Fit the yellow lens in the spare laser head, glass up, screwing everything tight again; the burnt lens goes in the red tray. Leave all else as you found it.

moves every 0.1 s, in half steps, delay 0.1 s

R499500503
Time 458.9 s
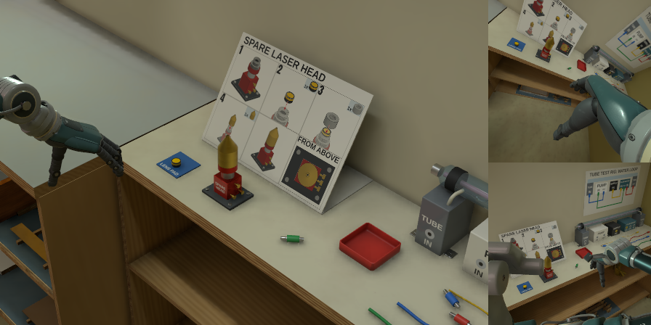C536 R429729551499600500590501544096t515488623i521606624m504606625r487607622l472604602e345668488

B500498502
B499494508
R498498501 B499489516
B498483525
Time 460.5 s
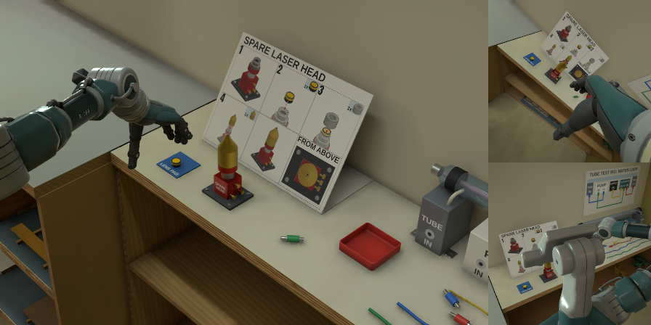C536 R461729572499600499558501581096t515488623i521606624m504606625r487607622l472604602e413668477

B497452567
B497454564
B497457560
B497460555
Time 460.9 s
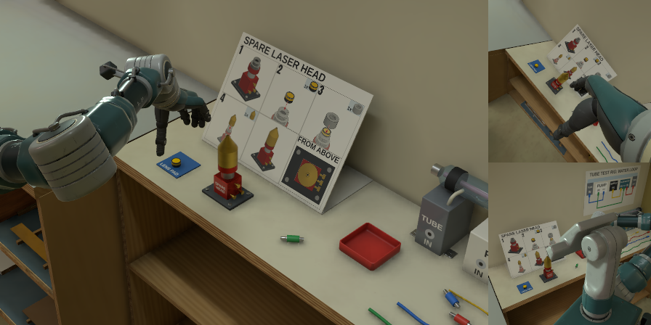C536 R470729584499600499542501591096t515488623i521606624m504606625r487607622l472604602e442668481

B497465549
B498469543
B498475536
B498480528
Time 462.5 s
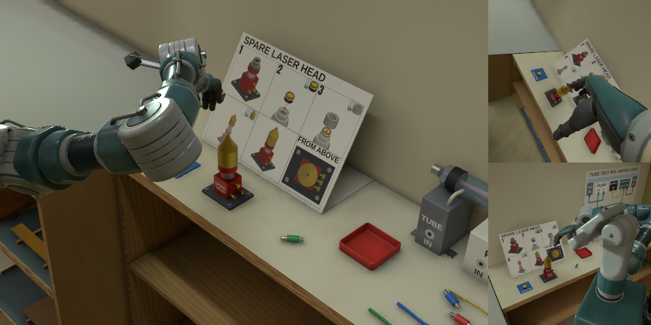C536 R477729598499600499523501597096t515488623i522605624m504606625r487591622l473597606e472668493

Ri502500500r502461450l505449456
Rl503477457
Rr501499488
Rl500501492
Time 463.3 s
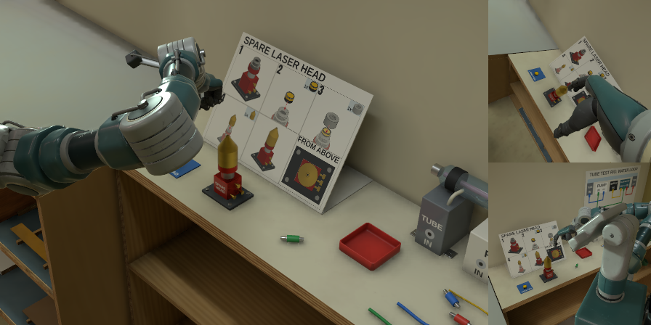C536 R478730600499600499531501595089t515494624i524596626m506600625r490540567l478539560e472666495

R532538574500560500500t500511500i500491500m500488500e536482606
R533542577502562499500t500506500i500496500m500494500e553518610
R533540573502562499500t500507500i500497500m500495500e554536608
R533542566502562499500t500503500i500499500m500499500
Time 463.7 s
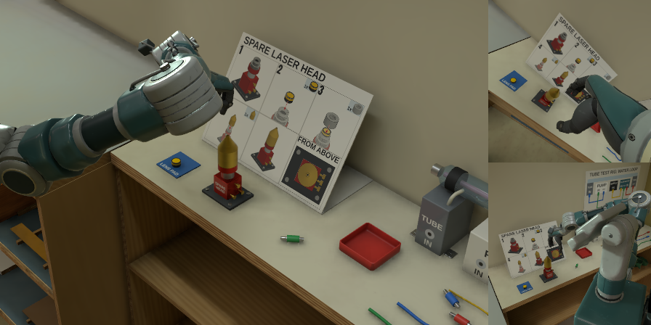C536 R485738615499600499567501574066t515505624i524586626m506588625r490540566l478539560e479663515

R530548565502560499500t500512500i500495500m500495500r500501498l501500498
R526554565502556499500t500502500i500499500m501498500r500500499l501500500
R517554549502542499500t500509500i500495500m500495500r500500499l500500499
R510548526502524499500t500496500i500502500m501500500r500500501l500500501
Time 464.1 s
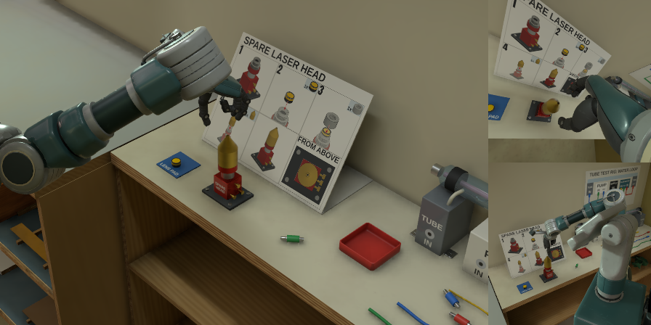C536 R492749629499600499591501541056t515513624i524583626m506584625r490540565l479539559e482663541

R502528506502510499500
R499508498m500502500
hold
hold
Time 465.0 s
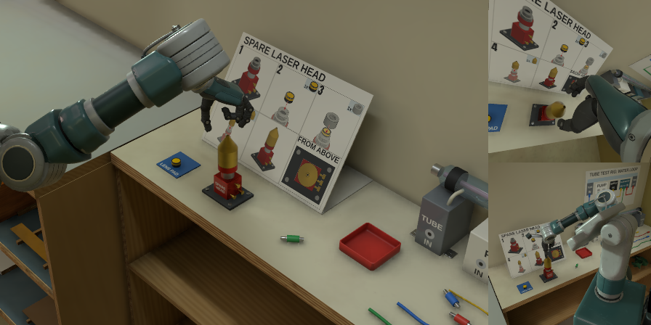C536 R493754631499600500594500534060t515509624i524584626m506585625r490540566l479539560e481664550

hold
hold
hold
R500510496
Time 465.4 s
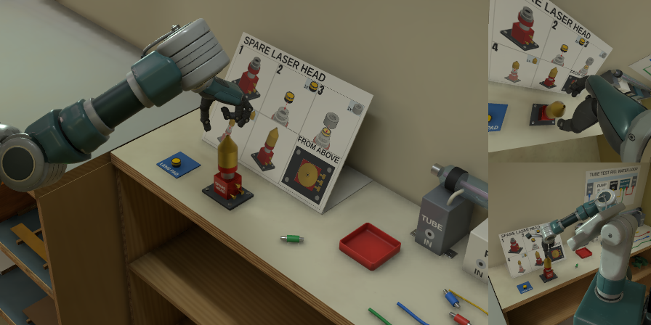C536 R493754631499600500594500534060t515509624i524584626m506585625r490540566l479539560e481664550

R504524494
R507540491
R508550493
R504564494
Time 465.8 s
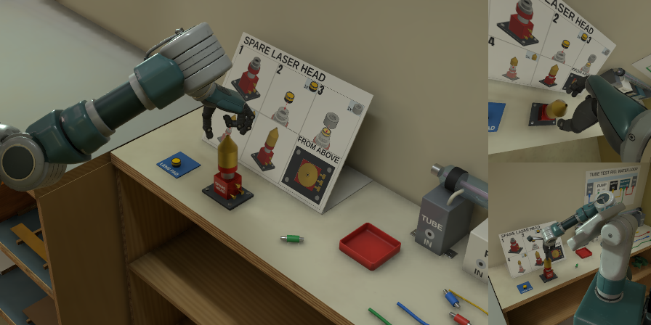C536 R494760630499600500594501534060t515509624i524584626m506585625r490540566l479539560e482666551

R501570497
R497554499
R497528499t500503500i500498500m500497500
R497508497t500509500i500492500m500492500
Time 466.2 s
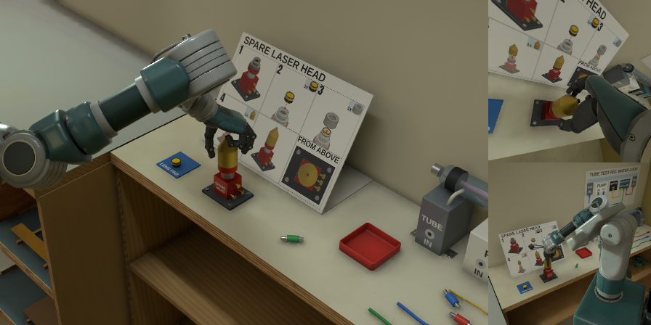C536 R495772630499600500594501535060t515509624i524584626m506585625r490540566l479539560e484672556

R497502497t500512500i500489500m500488500
R497500497500498500500t500511500i500488500m500488500
Rt500499500i500499500m500499500
Rt501513497i499493498m500495497r500500498l500500499
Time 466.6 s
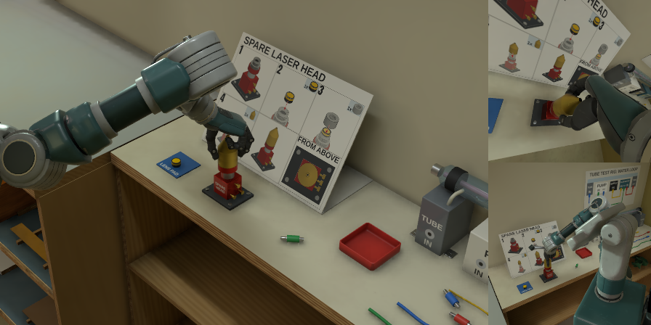C536 R495773630499600500594500535042t515518625i524575626m506575626r490540566l479539560e484673556

Rt502529491i498486496m500488495r500500497l500500497
Rt504539486i498480495m499482493l501500497
Rr500500497
Rt504538486i498477494m500480493r500500497l501501498
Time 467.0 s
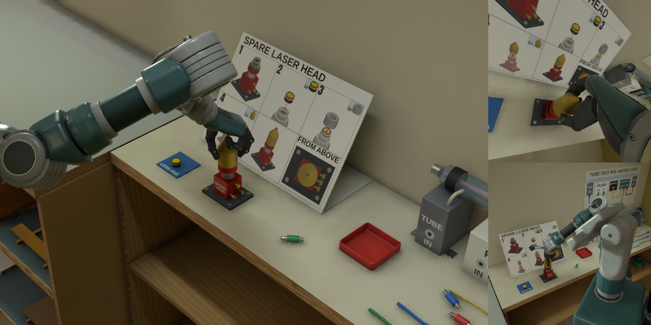C536 R495773630499600500594501535038t515521624i524575625m506574624r490540563l479539557e484673556

Rm500480494l500500498
Rr500500497l500500498
R498496501r500500497l500500498
hold
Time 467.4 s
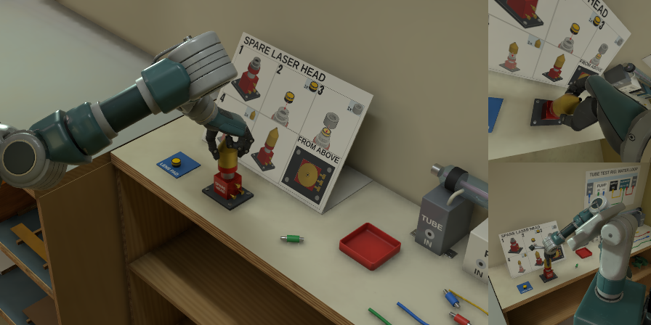C536 R495773630499600500594501535038t515521624i525575625m506573625r490540560l479540555e484673556

Ri497479495m500482494r500501497l500501498
Rt504537487m500483494l500501498
hold
R496496500500476500500t504535488i497480495m500484494r499501499l500501499
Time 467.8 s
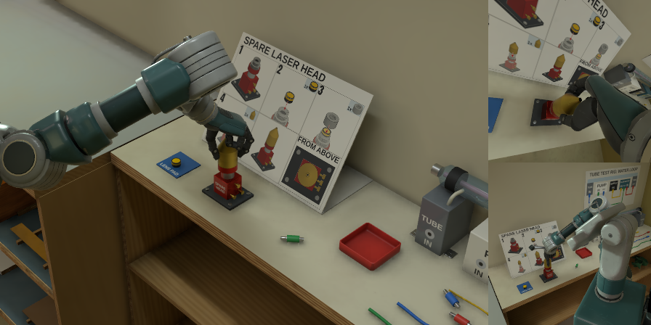C536 R495773630499600500594501535038t515520624i525574625m506573625r490541557l478541552e484673556

R497496499500436500500t504534489i497481496m500484495l500501499e515508447
R497496499502406499500t503533489r500501499
R494498500501394497500t499534488i499481495m501486495r500502499e509498441
R492498501501406497500
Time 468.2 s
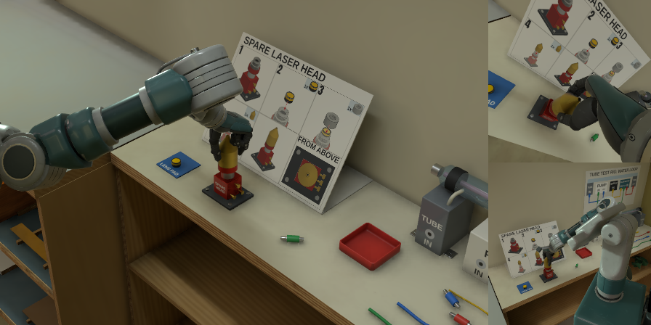C536 R495773629499600500568501574038t520520624i523575626m505572625r490542556l478542551e487674547

R492498501500432500500t496534489i499480495
R493498499500452500500t500534488i498479495m500483494
R496498500502458499500t504535488
R496496501502460499500e425438614
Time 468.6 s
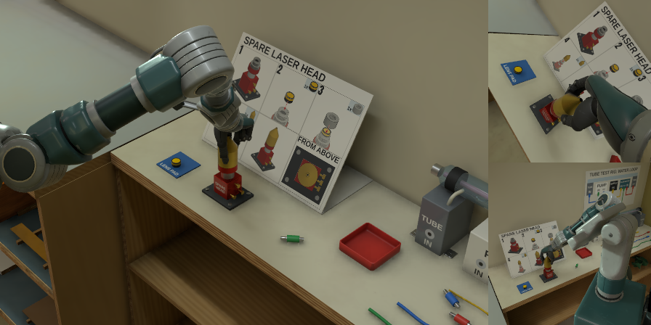C536 R495773630500600499526501597038t512521624i524574625m506574625r490543556l478542551e482666548

R494496502502452499500t506529491i498484496m500485495e442468597
R494496502500428500500t505527492i498485496m500487496e483508554
R494496500498408501500t506532490i498484496m500486495e518536519
R493496499498398501500t506535489e542556496
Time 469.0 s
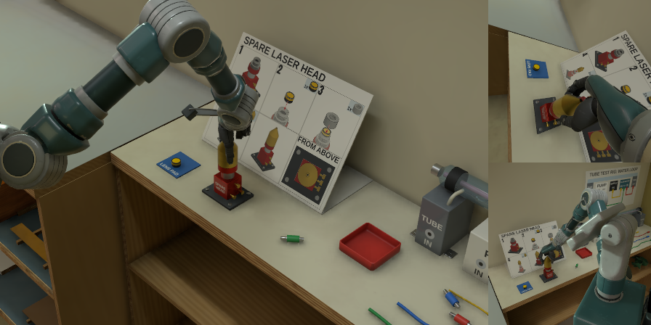C536 R495773630501600500483500599039t513519624i524573625m506573625r490543556l478542551e472659565

R492496497500396500500t506536488i498484496m500486495e548568496
R492496497500396500500e540574510
R494496496498396501500i497483496
R494496496498396501500
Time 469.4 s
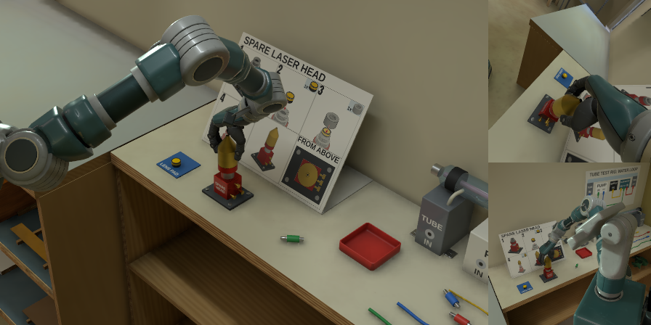C536 R495773631501600500420501560039t513519624i524573625m506573625r490543556l478542551e480671565

R494498496500394500500e497568564
R493498494500394500500e492566561
R493498494500408500500t503524494i499488497m500490497e486554557
R496498495498446501500t500506499i500497499m500498499
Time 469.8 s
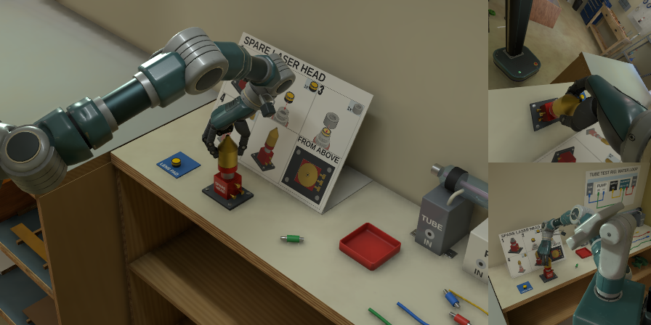C536 R495773631500600500401500489039t515519624i523573625m506573625r490543556l478542551e479683577

R496498495497480499500t500499500i500501500m500501500
R496498495499496498500t499499500i500502500m500502500
R496498495500512500500t500499500i500502500m500502500
R499498496500556500500t500499500i500503500m500503500
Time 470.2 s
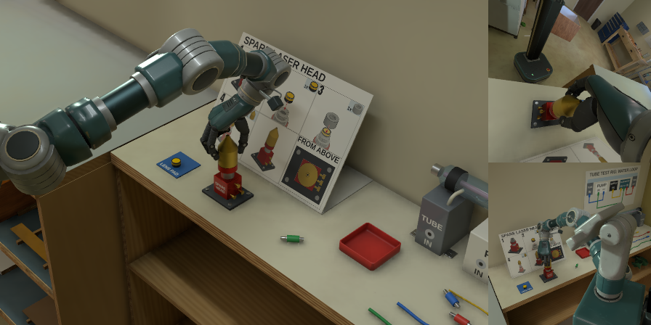C536 R495773630501600500404500473044t514516624i523575625m506574625r490543556l478542551e477686581

R499498498500596500500t501495499i500507500m500507500r500499502l500499501
R499498496502614499500t501494500r500496503l501498505
R497498497503616501500t501496500i500504500r500499505l500499503
R496496500503618501500t501499500r500499503l501498504
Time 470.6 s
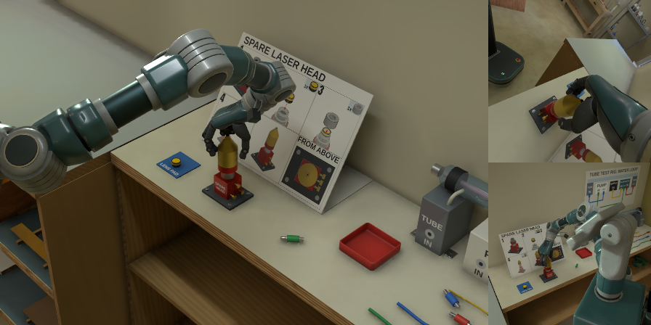C536 R495773630501600499408501538055t515511624i524581625m506581625r490541558l478540554e482680570

R496496501501618502500t500501500r500501505l501498503
R496498501501618502500l501498503
R497498499502618499500l500500502
R499498498502616499500t500501500r500500502l500500502
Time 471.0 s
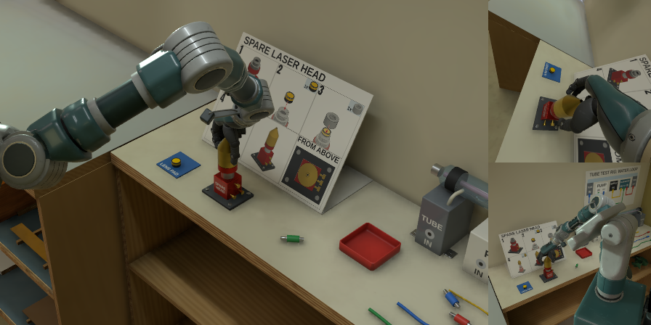C536 R494773630499600499467500594056t515511624i523582625m506582625r490541563l479538557e482669556

R499498496500616500500
R497498499500616500500l500500501
R498498501500618500500r500499501e483490528
R497498499500618500500e512524514
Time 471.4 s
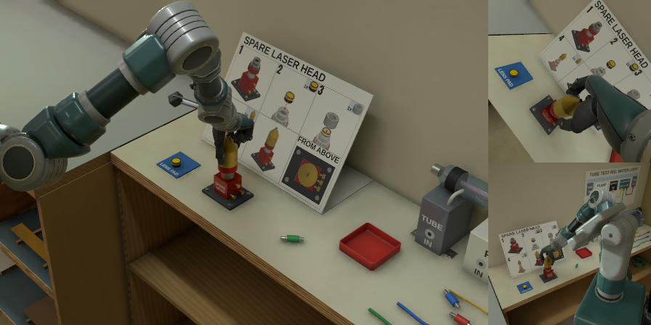C536 R495773630499600500548500588055t515512624i523582625m506582625r490541565l479538559e476660556

R498502494498616501500e534554510
R498500494498616501500e531562529
R496500495498602501500t500504500i500496500m500496500e513552544
R492498497497560499500t500510500i500491500m500491500
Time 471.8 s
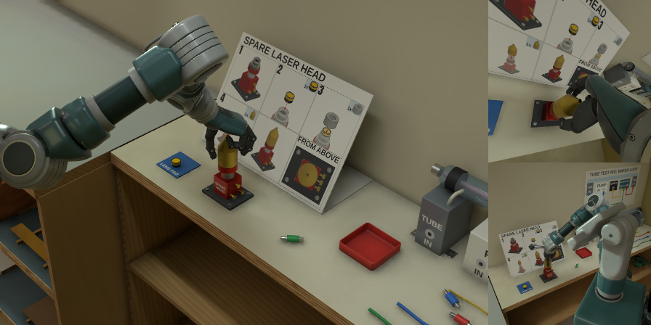C536 R495773630499600501597501524055t515512624i523582625m506582625r490540566l478539559e480668560

R495498498499508498500t500512500i500488500m500488500
R499496498500448500500t500502500i500499500m501500500
R499498496500406500500t501510498i499496499m500496498r500500499l501501499
R497498497500386500500t502526493i499489497m500490496r500500497l501501498
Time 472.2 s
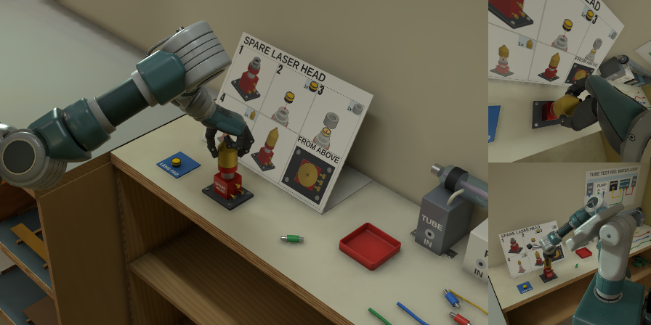C536 R495773630499600500595501532043t515518624i524576626m506576625r490540566l478539559e482671560

R497498499501388497500t503539487i498481496m499482494l501501497e522512420
R497498499501406497500t502536487i498481495r500500497
R496498500499422498500t502538486i498478494m500480493r500500497l500500498
R496500500500430500500i498477494r500500497l500500498
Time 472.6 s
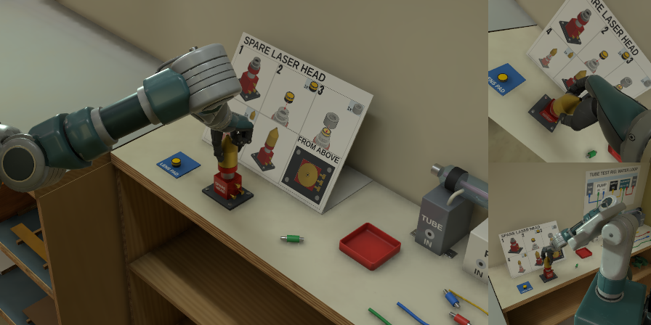C536 R495773630499600499550501587038t516522624i523576625m505575625r490540562l479540556e486672544

R498498501502438499500r500500497l500500498
R498498501504446499500r500500497l500501498e422438617
R496498501501450497500e453480581
R496498500501452502500t506539485i497480495m499481494r500501498l500501498e485506543
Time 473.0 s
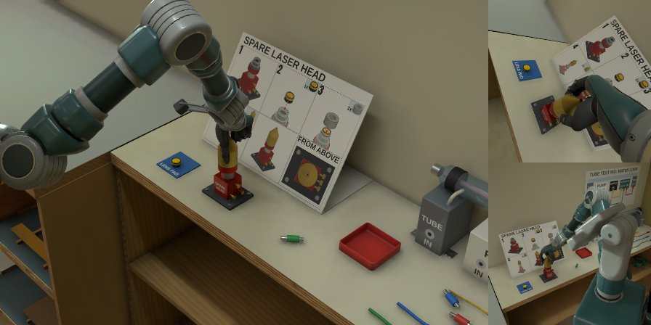C536 R495773630500600500509500600038t513520624i524574625m506574624r490540559l479540554e473658561

R496498500501446502500e506520521
R494498500500422500500e529540503
R494498500500398500500t505538486i498480495r499501499l500501499e547562494
R494498500500386500500e555580493
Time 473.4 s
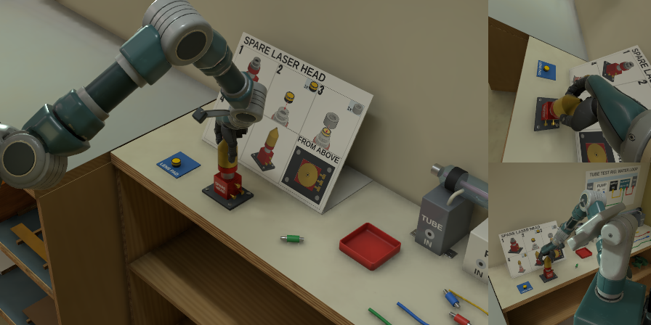C536 R495773630500600500461501592038t514520624i523574625m505574625r490541557l478541552e473661566

R495498498500386500500t505538486i498482495m501483494
R495498498500386500500t505537487i498483496m501484495r500501499e522580539
R495498498499384498500t505536488
R494498496500386500500t505536488i498484496m500485495r500501499
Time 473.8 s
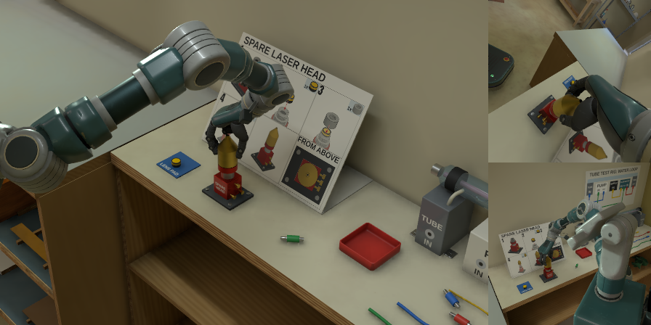C536 R495772630501600499406501533038t515520624i524573625m506573625r490542556l478542551e480676570

R494500496500396500500t504535489e482558568
R494500496498436501500t504534489
hold
hold
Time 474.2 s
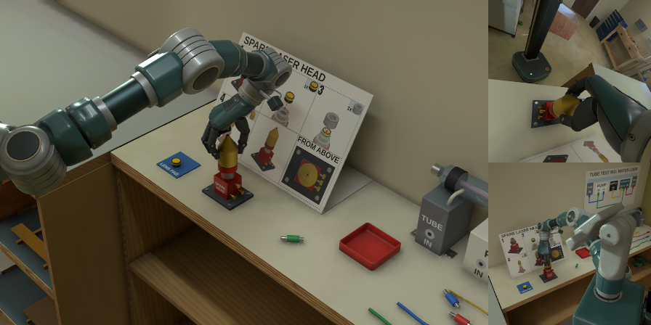C536 R495772630501600500403501474039t515519624i523573625m506573625r490543556l478542551e477685581

R496500495500500500500t503532490i499485496m500486495
Rt501516497i499493499m500493498
R494500496500500500500t500499500i499500500m500499500
Ri500501500m500501500
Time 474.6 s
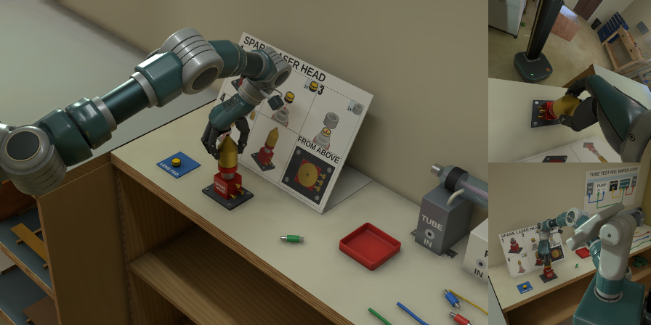C536 R495772630501600500404500473040t515518624i524573625m506573625r490543556l478542551e477685582

R497500497500508500500t500499500i500502500m500502500
R499500498500546500500t501500500i500503500m500503500
R499498498500588500500t501498500i500504500m500504500
R499496498503612501500t501493500i500508500m500508500r500498503l500500502
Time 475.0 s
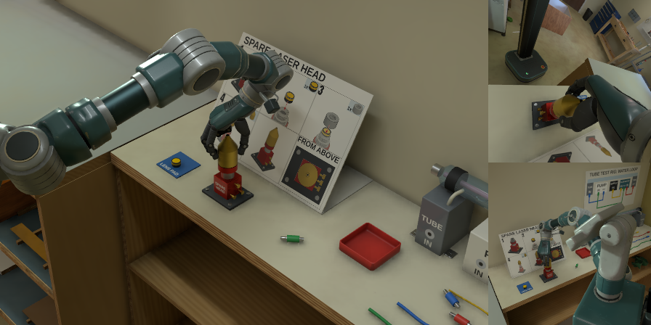C536 R495773630501600499400501494045t515516624i523576625m506576625r490543556l478542551e478685579

R499496498503618501500t500495500i500506500m500506500r500498506l501498505
R497496499503618501500i500503500r500498506l500499503
R496496501501618502500t499500500r500500503l501498505
R496496500501618502500r500500502
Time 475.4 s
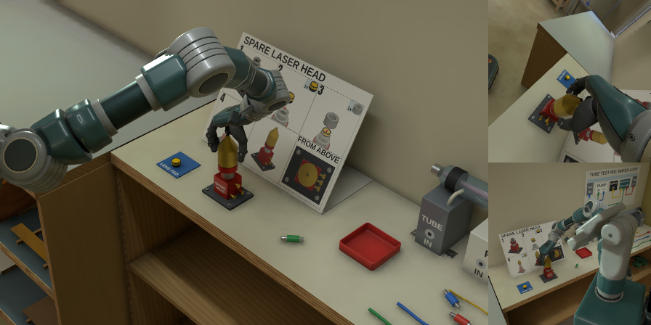C536 R495773630500600499428500569056t515511624i523582625m506582625r490540562l478540555e483675562

R497498499502618499500t500501500r500500502
R497498497502618499500t500501500r500500502l500500502
R497498497500618500500r500500502
R497496497500616500500r500500502l500500501
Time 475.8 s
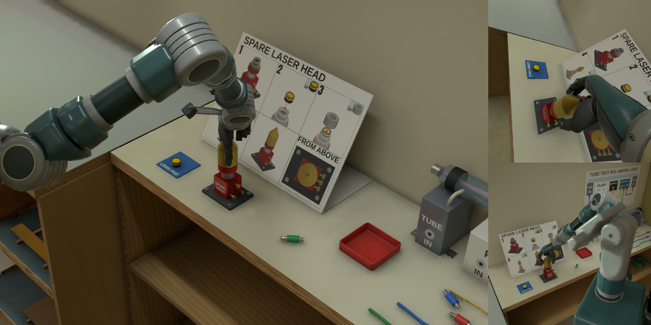C536 R495773630499600500504500600055t515511624i523582625m506582625r490540564l479539559e480664554

R497498499500616500500r500500502e480484530
R497498499502618499500e504514520
R499500496500618500500e527544513
R498500494498618501500e531560524
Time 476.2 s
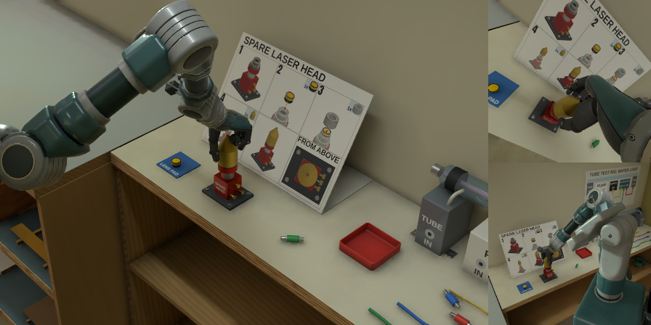C536 R495772631499600501577500564055t515512624i523582625m506582625r490540566l478539559e476661558

R495500493498610501500t500503500i500497500m501497500e519556542
R494500496498570501500t500508500i500492500m501492500e506532536
R495498498498520501500t500512500i500488500m500488500
R497496497500458500500t500511500i500489500m500489500
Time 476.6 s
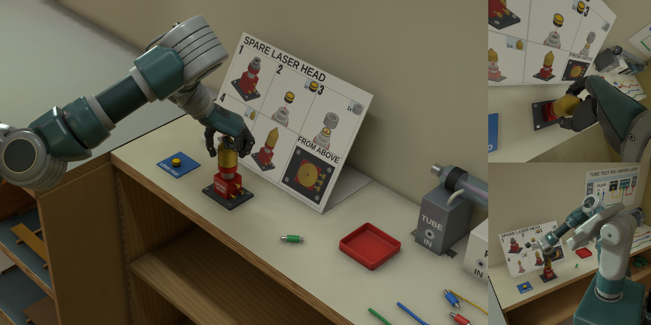C536 R495773630499600501600501508046t515516624i523577625m507577625r490540566l478539559e480670564

R499496496499412498500t501509498i500496499m500496498r500500499
R498498494499388498500t502524494i499490498m500490496r500500497l501500498
R497498497499386498500t502538486i498483495m499484493e522512416
R497496499502402499500t501537486i498481495m499483494r500500497l501500497
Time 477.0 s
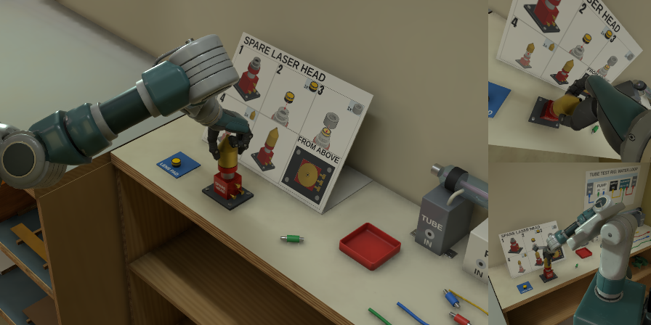C536 R495773630499600499577501564039t517520624i524575626m506575625r490540564l479539558e485672551

R497498499502420499500t501539486i497477494m499479493r500500497e487474490
R496498500500428500500l501500498
R498498501501434497500r500500497l500500498
R499496503503442497500l500500498e429444608
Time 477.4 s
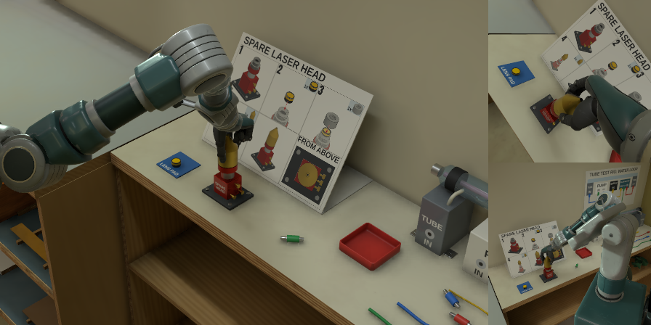C536 R495773630499600499529501596038t516521624i523574625m505574625r490540561l479539556e482666548

R498496501502444499500e453476581
R498496501500444500500t501537487i498480495m501482494r500501497l500501498e484504545
R498496501500434500500t501535488i499482495m501484494l500501498e511524517
R498496501500412500500t501533489i499482496e535546501
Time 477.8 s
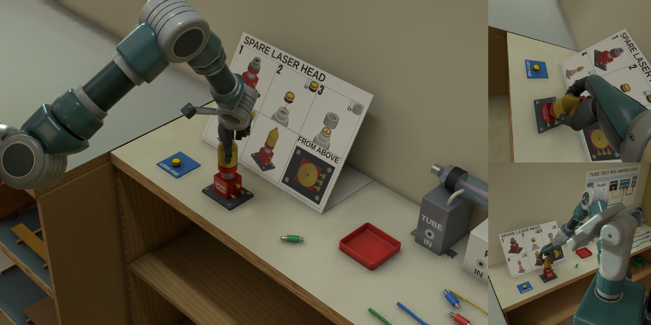C536 R495773630500600500488500599038t516520624i523574625m505573625r490540558l479540553e472659564

R496498501500392500500t500532490i498483496m500484495r500501499l500501498e550570495
R498498501500386500500t501532490i498484496m500485495e545580506
R500496500499386498500t501532490i498485496m500486495r499501499l500501499
R500498500499386498500r499501499
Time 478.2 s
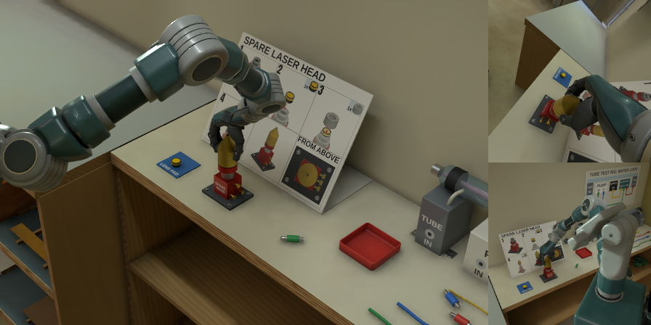C536 R495772630500600499423500564038t515520624i524573625m506573625r490542557l478541551e480670565

R498498501502384499500e498574565
R500498500502384499500t502533490i497483496m500484495r500501499
R499498498500406500500t500519496i498491499m500491498
R497498499500448500500t500501500i500499500m500498500r500499500
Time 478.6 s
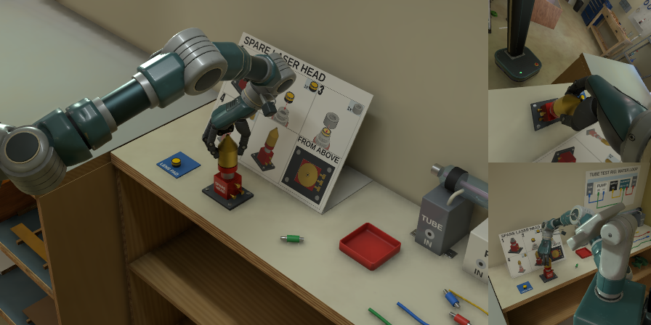C536 R495772630500600500401500487038t515520624i524574625m506574625r490542556l478542551e479683577

R497498499500482500500t500499500i501500500m500501500r500499500
Rt500498500i500501500
R497498499499520498500t500498500i500501500m500501500
R497498499500564500500t500498500i500502500m500502500
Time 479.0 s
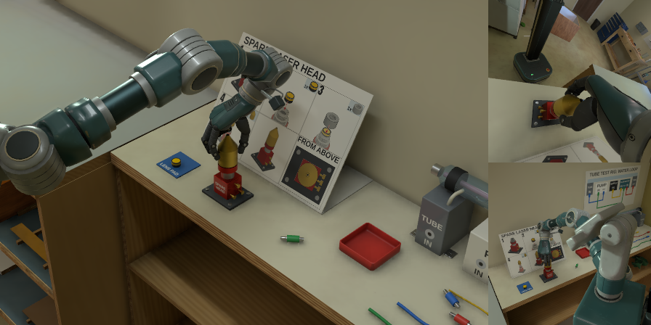C536 R495772630500600500403500474043t515518624i525576626m506576626r490542556l478542551e477686582

R499498498502600499500t500492499i500508499m500508499r500500503l500499501
R499498496502614499500t500494500i499508500r500499503l501498505
R495496498501616502500t500496500i499505500m500505500r500499507l500499504
R494496500501618502500i499500500m500499500l500499503
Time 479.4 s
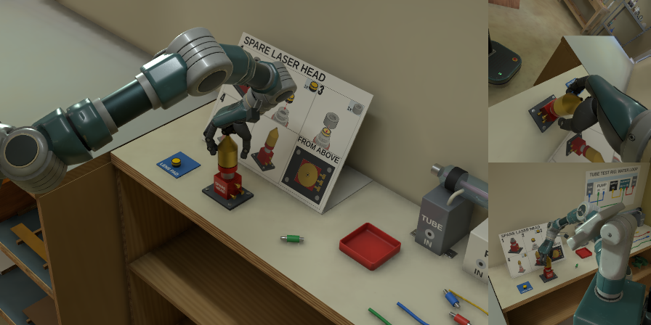C536 R496773630501600499409501542057t515511624i524583625m506583625r490541559l478540554e482679570

R496496500503618501500m500498500r500500503l500500502
R495498498502616499500i500498500r500500502
R495498498502616499500r500500502l501500502
R497498497500616500500
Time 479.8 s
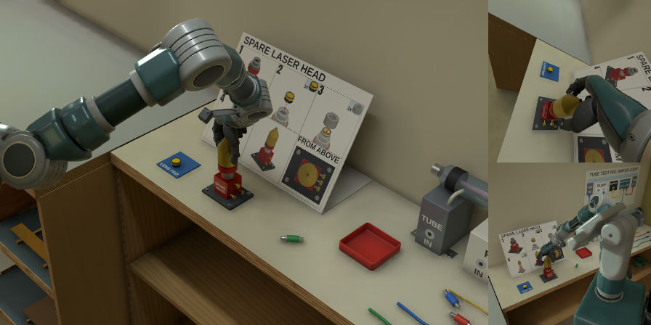C536 R495772630499600499471501596056t515511624i524582625m506582625r490540564l478540556e481668556

R497498497500616500500r500500502l500500502
R497498497500618500500l500500502
R497498499502618499500e495500519
R497500499500616500500e523536508
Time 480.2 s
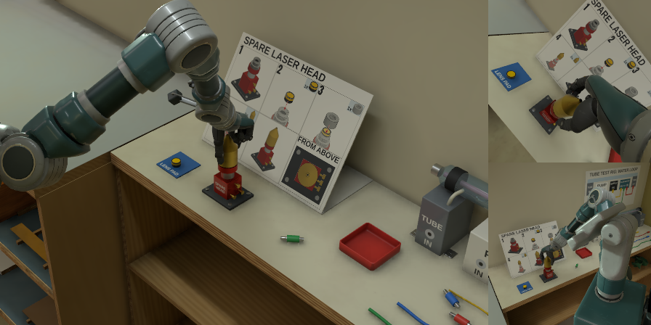C536 R495772630499600500552500586055t515511624i524582626m506582625r490540566l478540559e476659557

R498502494498616501500l501499501e537562511
R498500494498616501500e522556539
R494498496498596501500t500505500i500495500m500495500e510544546
R491498499498550501500t500511500i500489500m500490500
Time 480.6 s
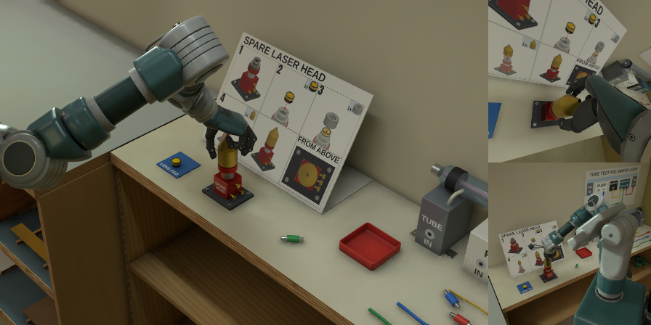C536 R495772630499600501599501514054t515512624i524581626m506581625r490540566l479539560e480670563

R496498500499494498500t500512500i500488500m500488500
R499498498499436498500t500501500i500499500m500499500
R499498496500400500500t501512497i499495498m500496498r500500498l500501498
R497498497500386500500t502528493i498488497m500489496r500500497l500500497
